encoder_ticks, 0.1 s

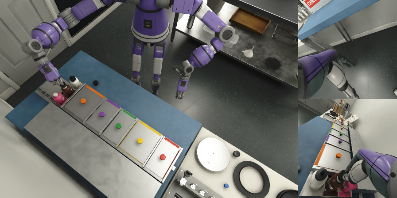R joints 56 56 -23 68 88 -79 -51, 512 -418 1034, 1 2 -100, 71 70 2, 0, tips 15 38 124, 16 57 125, 6 45 62, -10 42 56. L joints 30 66 -73 109 15 -44 72, 273 279 750, -25 0 -97, -97 1 25, 96, tips 15 12 123, 21 -106 124, 4 -106 125, -13 -107 122. Torso joints 518. Base. Camera 961 127 1894, -45 -4 -89, -16 99 3
2685,2690,1790,2816,3045,1152,1466,0,15,38,124,16,57,125,6,45,62,-10,42,56,2384,2798,1221,3291,2215,1543,2869,96,15,12,123,21,-106,124,4,-106,125,-13,-107,122,518,0,0,2048

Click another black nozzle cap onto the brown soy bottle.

2674,2690,1792,2815,3046,1161,1461,0,17,50,120,18,46,121,6,45,62,-10,42,56,2384,2798,1221,3291,2215,1543,2868,96,15,12,123,21,-106,124,4,-106,125,-13,-107,122,518,0,0,2048
